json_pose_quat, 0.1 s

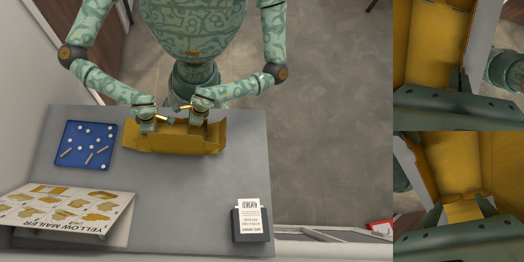R 451 -133 74, -1 0 -100, 100 2 -1, 78. L 392 7 42, -2 -27 -96, -100 -1 2, 3. Base. Camera 833 68 1029, -37 -3 -93, -6 100 -1
{"right": {"position": [0.451, -0.133, 0.074], "rotation": [0.002, -0.702, -0.712, 0.003], "gripper": 0.078}, "left": {"position": [0.392, 0.007, 0.042], "rotation": [0.102, 0.705, -0.696, 0.089], "gripper": 0.003}, "base": [0.000, 0.000, 0.000]}

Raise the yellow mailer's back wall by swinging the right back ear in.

{"right": {"position": [0.451, -0.133, 0.066], "rotation": [-0.001, -0.704, -0.710, 0.000]}, "left": {"position": [0.395, 0.008, 0.032], "rotation": [0.095, 0.711, -0.691, 0.089], "gripper": 0.022}}
